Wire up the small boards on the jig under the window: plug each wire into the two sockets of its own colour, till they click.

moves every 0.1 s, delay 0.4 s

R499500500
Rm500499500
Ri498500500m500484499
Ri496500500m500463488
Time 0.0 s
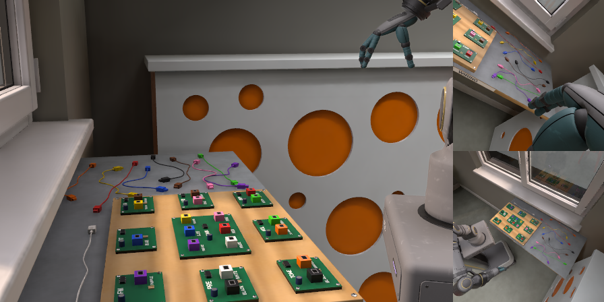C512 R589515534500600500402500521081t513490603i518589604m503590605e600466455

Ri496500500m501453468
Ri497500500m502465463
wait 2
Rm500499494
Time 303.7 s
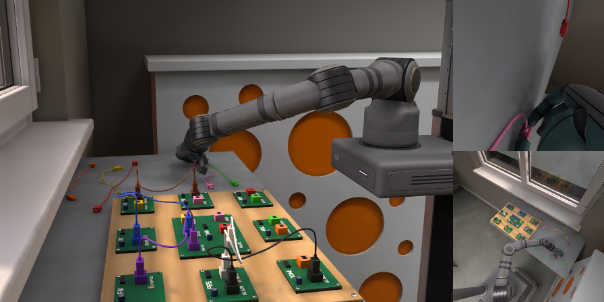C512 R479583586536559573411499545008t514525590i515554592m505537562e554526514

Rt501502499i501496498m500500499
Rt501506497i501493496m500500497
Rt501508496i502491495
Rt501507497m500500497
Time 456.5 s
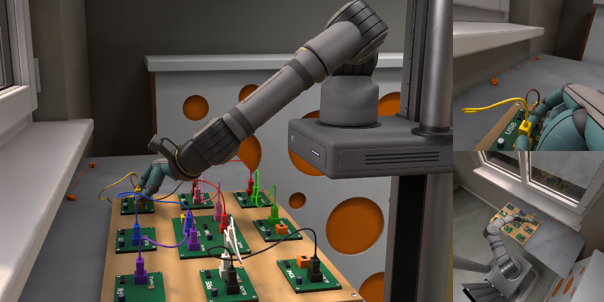C512 R459573477436576494478490597004t515527590i516548591m506538553e557498478

Rt501508497i501493497
Rt501507498i501494498
Rt501505498i501496498
Rt501507497i501495497
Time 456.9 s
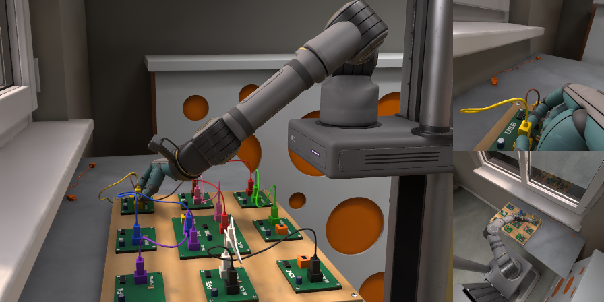C512 R459573477436577494478490597004t515527590i516548591m506538553e557498478

Ri501494497
Rt500506498i500496498
hold
Ri500495498
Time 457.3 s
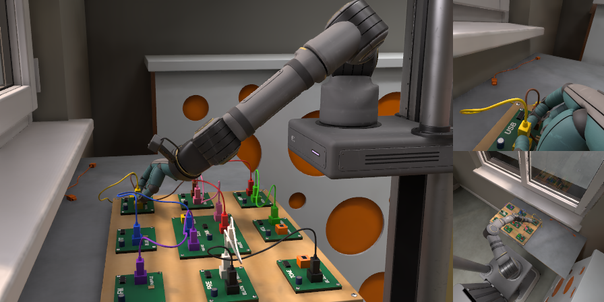C512 R459573477436577494478490597003t515527591i516548592m506538553e557498478

hold
Rt501507497i501494497
Rt501508496i502493496
Rt501509496i502492496
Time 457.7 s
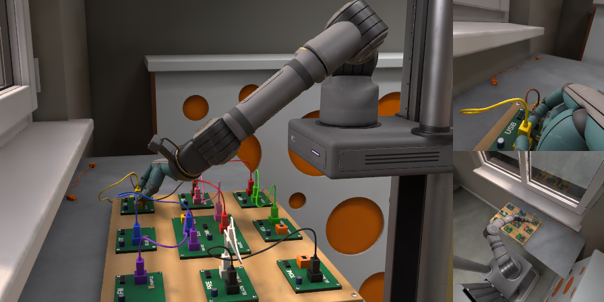C512 R459573477436577494478490597004t515527591i515548591m506538553e557498478

Rt501506498i501495498
hold
Rt500505498
hold
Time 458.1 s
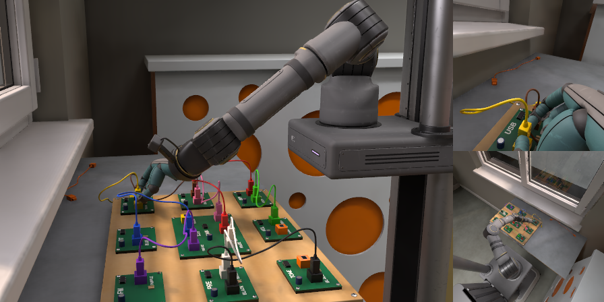C512 R459573477436577494478490597003t515527591i516548591m506538553e557498478

hold
hold
Rt501508497i501493497m500500501
R500501501t501511495i501491495
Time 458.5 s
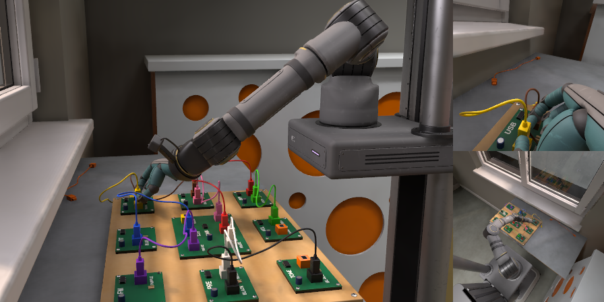C512 R459573477436577494478490597003t515527591i516548592m506538553e557498478

R499502501501499500500m499500500
R499504500503497501500t502513494i502489494m500500499
R499505500504496501500t502515492i503487492
R499506501504495501500t502517491i503486491
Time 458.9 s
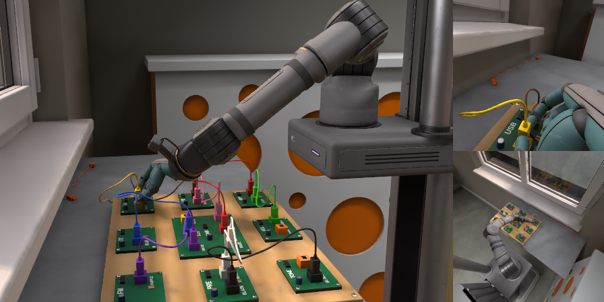C512 R459573477436577494478490597003t514527591i516548592m506538553e557498478

R499507501504496500500t502519489i504484489
R499507501503496500500t502521488i504482488
R499508501t502522487i504482487
R499508501
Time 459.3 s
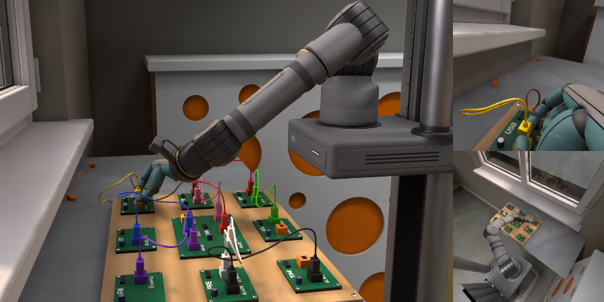C512 R459574477435576494477488596003t515527591i515548591m505538553e557499478

R499508501
R499509501e501511498
R499511501e502513498
R499512501e501513498
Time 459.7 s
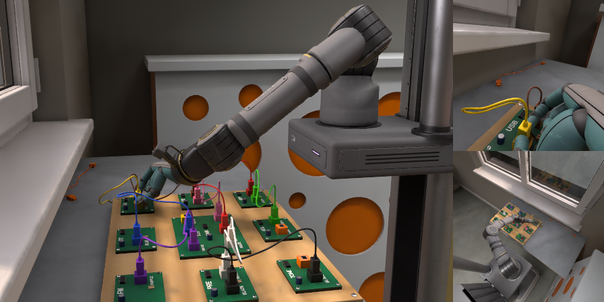C512 R459575477435576494473484595003t515527591i516548591m506538553e558500477

R499513501e501511499
R499513501e500511499
Re500511499
hold
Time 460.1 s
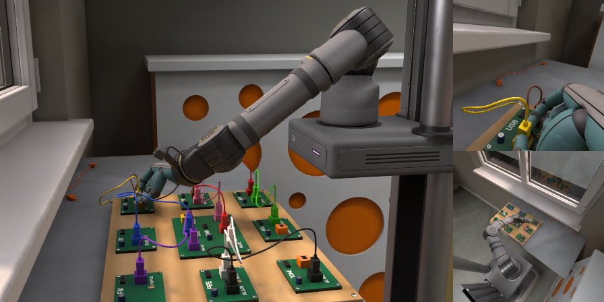C512 R459575477435576494472484595003t516527591i516548591m506538553e559502477

hold
hold
hold
hold
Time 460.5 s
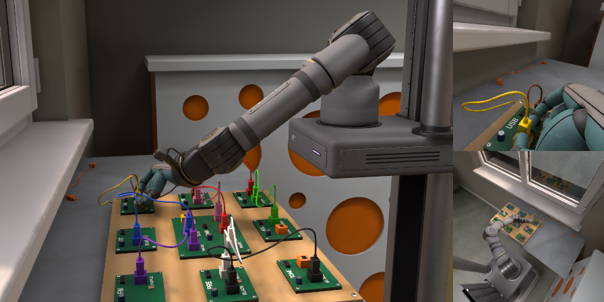C512 R459576477435576493472484595003t517528589i516549591m506538553e560503477

hold
hold
hold
hold
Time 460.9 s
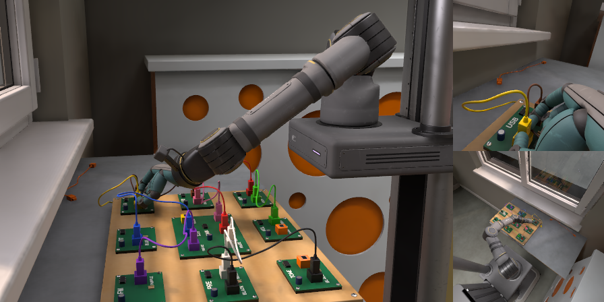C512 R459576477435576493472484595003t518528589i516549591m506538553e560503477

hold
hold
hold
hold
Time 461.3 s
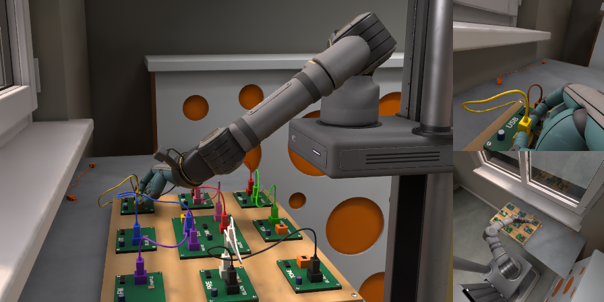C512 R459576477435576493472484595003t518528589i516549591m506538553e560503477

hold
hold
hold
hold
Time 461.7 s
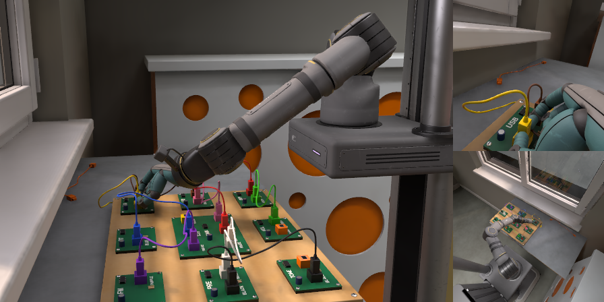C512 R459576477435576493472484595003t518528589i516549591m506538553e560503477

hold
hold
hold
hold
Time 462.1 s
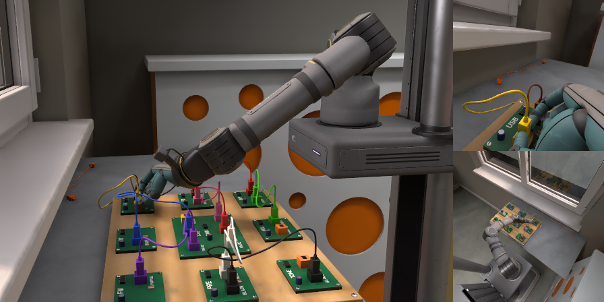C512 R459576477435576493472484595003t518528589i516549591m506538553e560503477

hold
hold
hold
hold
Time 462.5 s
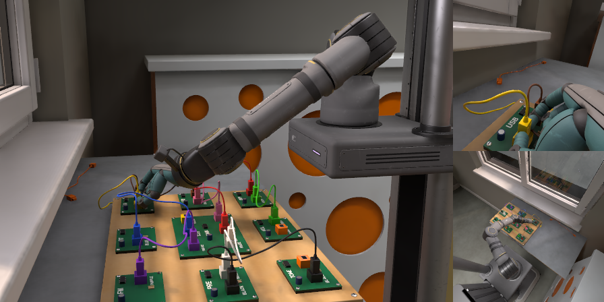C512 R459576477435576493472484595003t518528589i516549591m506538553e560503477

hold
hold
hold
R499505500t500519491i504482489
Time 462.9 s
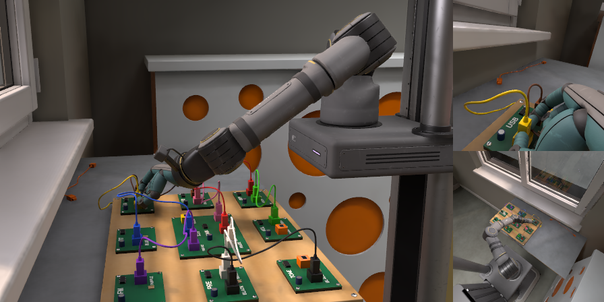C512 R459576477435576493472484595003t518528589i516549591m506538553e560503477

R500499499500500500500t499511495i502489494m500499504
R500498499t497502500i500500499m500498506
Rt497497501i499505500m500500505
Rt497496501m500500505
R501498500t498496501i499504500m500501505
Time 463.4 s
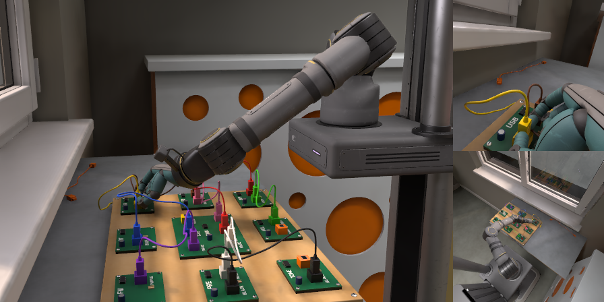C512 R459576477435576493472484595003t518528589i515549591m506538553e560503477

R503495501t498497501
R506490501t500499500i500500501
R510484502t500501500i500499500
R513478502
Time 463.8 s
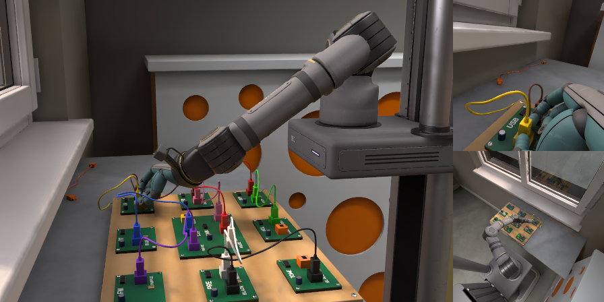C512 R459575476435576493472484595006t515526590i515553591m506536559e560503477

R513477503
R512478502
R508485502
R504491501
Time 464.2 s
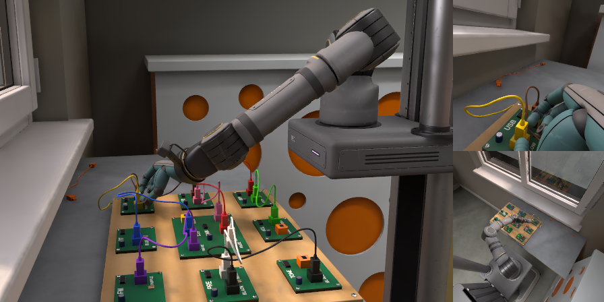C512 R460573476435576493472484595009t514524590i514555592m506537563e562501477

hold
hold
R500500501
hold
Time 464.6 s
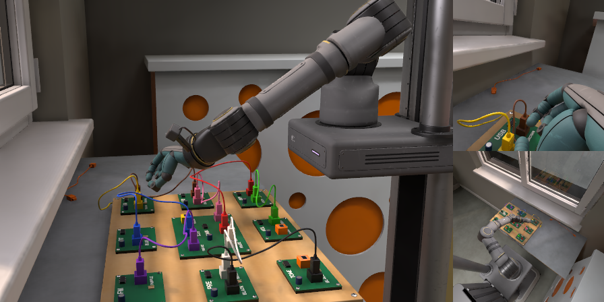C512 R464567477435576493472484595008t514525590i515554592m506537563e567496477

R500499501
R500492501
R502482503
R507468508
R514458514
R525460524e529461515
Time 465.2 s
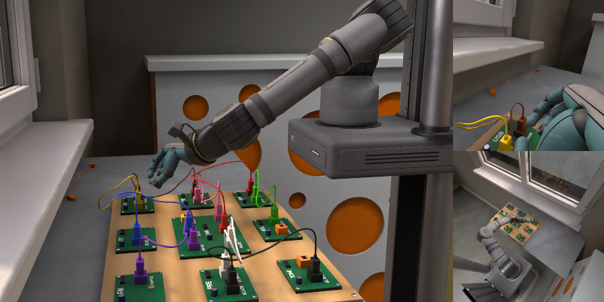C512 R465566477435576493472484595008t514525590i515554592m506537563e567495477

R533469531501498498500
R532482531503494494500
R525491527506489489500
R516497521508485485500
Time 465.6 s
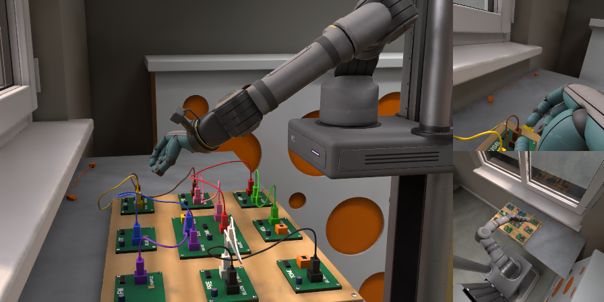C512 R466558478435576493472484595008t514525590i515554592m506537563e570489479

R510499518509483483500
R505500517509482482500
R501500517508481482500
R495500517508481483500
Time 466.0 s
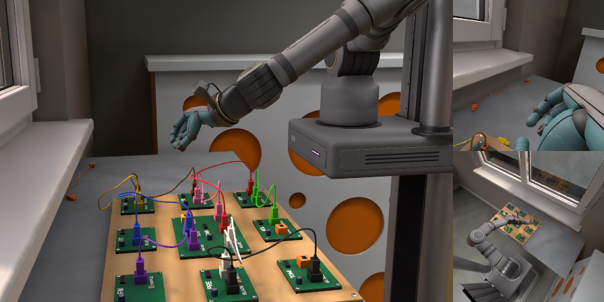C512 R476550486439578492467484593008t514525590i515554592m506537563e579478484

R490500516508482483500
R486500514508482483500
R483500510508482482500
R481499508508482482500
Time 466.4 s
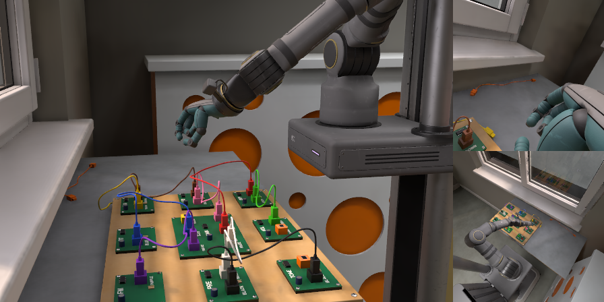C512 R479551491455589490448483584008t514525590i515554592m506537563e577469490

R480499506508482482500
R478499506508482483500
R475500506508482484500
R463505509506486488500
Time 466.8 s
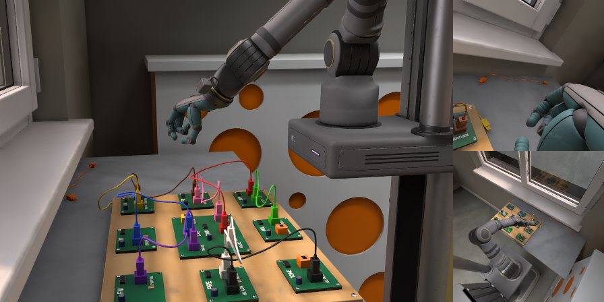C512 R476551496474596491430487571008t514525590i515554592m506537563e568461497

R453512512
R452526513
R458539511
R472543508
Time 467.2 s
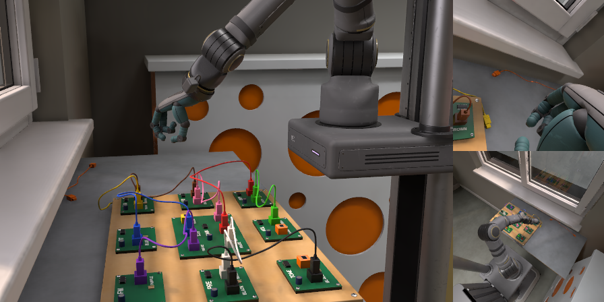C512 R471551497493600497417496556008t514525590i515554592m506537563e557457504

R484541505
R493532503
R497524502
R499515501
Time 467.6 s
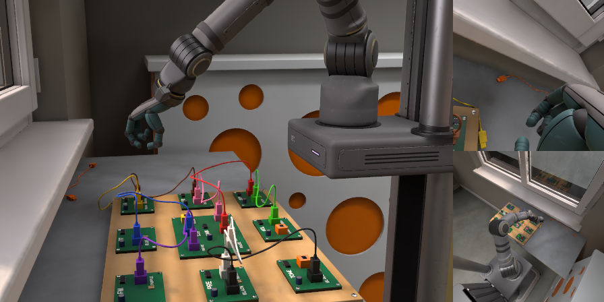C512 R458557501500600500413500549008t514525590i515554592m506537563e543463503

hold
hold
hold
hold
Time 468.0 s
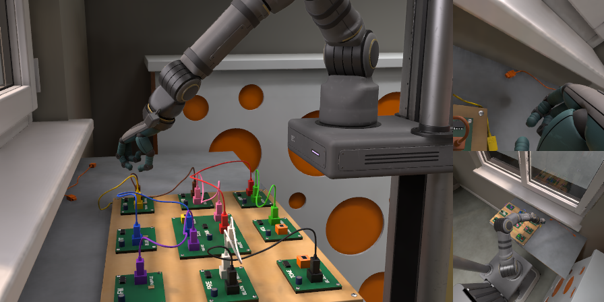C512 R454568502500600500413500549008t514525590i515554592m506537563e537471500

Rt503501501i500503502
Rt521511502i499515508m499501514
Rt536526496i501542505m498522537
Rt536540484i503557491m497566537
Rt519546474i506544486m499583512
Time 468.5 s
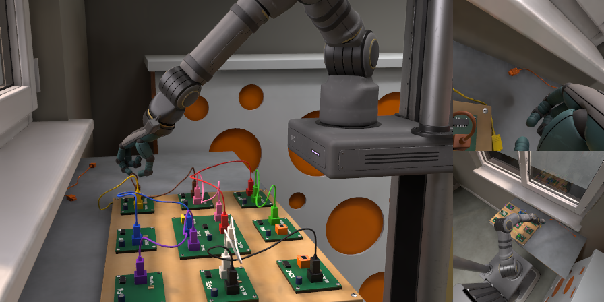C512 R454570502499600500413499549008t514525590i515554592m506537563e537472499

Rt499540472i507522488m500570485
Rt492525482i505508493
Rt496509492i502500500m501510492
Rt497495504i496482514m500483511
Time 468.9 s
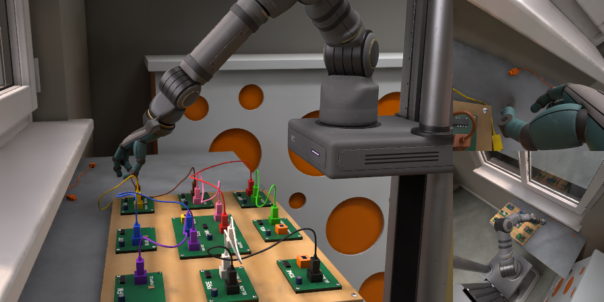C512 R454570502499600500413499549017t549547589i515594598m503559601e537472499

Rt494481511i493454523m500440516
Rt484470511i493438518m501416487
Rt474464502i498444506m502433462
Rt476470497i500467498m502469461
